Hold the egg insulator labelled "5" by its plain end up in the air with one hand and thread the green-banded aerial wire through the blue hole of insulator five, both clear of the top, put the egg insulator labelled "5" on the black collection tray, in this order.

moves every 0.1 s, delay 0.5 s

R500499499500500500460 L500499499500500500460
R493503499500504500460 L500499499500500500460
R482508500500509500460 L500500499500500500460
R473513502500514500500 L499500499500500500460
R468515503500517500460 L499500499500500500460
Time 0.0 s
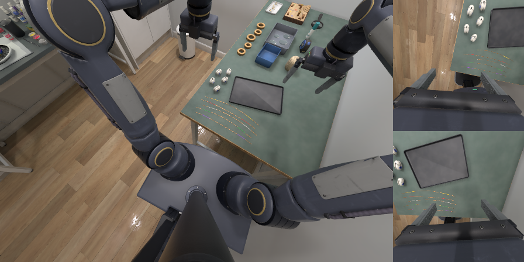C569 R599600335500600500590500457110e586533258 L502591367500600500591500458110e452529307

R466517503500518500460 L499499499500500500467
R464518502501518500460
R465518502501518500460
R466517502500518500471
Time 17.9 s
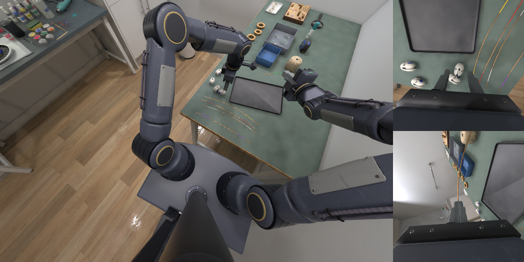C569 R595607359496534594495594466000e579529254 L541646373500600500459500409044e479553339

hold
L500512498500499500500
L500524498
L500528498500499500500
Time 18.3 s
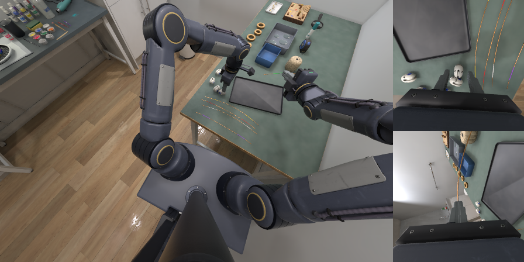C569 R595608359496534594495594466000e579529254 L541648373500600500445500416044e479554340

L499523499
L499517500
L499512500
hold
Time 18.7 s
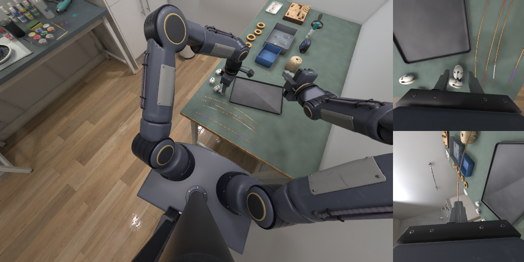C569 R595608359496534594495594466000e579530254 L541653372500600500446500416044e480556341

hold
hold
L500499499500500500460
L500500499500500500460
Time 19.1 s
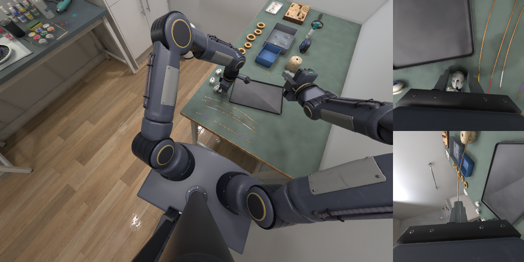C569 R595608359496534594495594466000e579529254 L541661372500600500447500415044e482559343

L499500499500500500460
L499499499500500500465
hold
hold
L500490499
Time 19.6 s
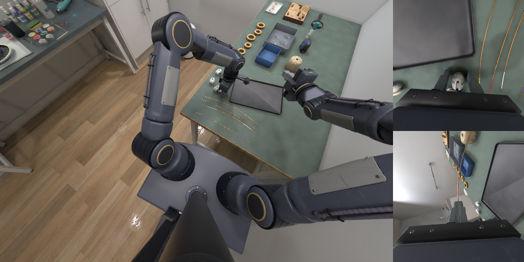C569 R595607359496534594495594466000e579529254 L541662372500600500447500415043e483559343

L501474499
L502466498500496499500
L502471498500489500500
L501479498500483500500
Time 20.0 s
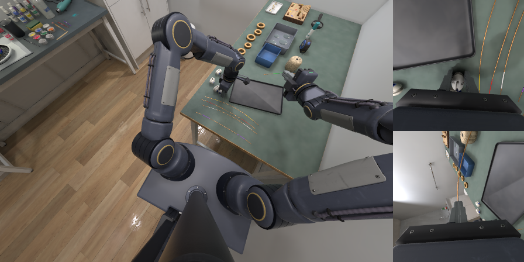C569 R595607359496534594495594466000e579529254 L541662372500600500447500415028e483559343

L502483499500481500500
L502484498500481500500
L502484498500482500500
L502483497500481500500
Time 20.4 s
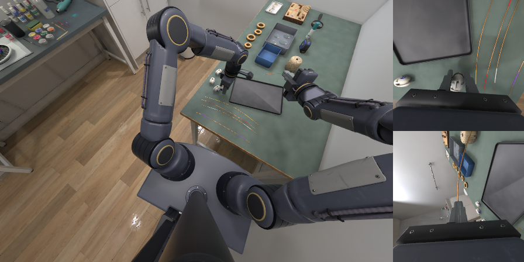C569 R595607359496534594495594466000e579529254 L541652372500600500450500413028e481555341

L503484497500481500500
L504484497500481500500
L504484498500482500500
L504484497500481500500
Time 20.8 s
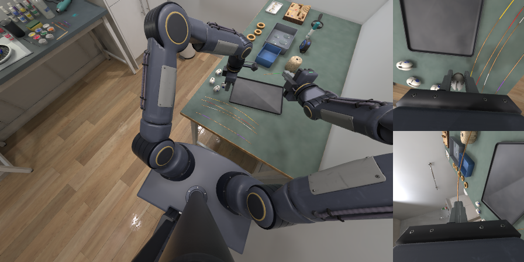C569 R595608359496534594495594466000e579529254 L542644371500600500479500402028e481551336

L504485497500481500500
L505485497500481500500
L505485497500481501500
L505485496500482500500
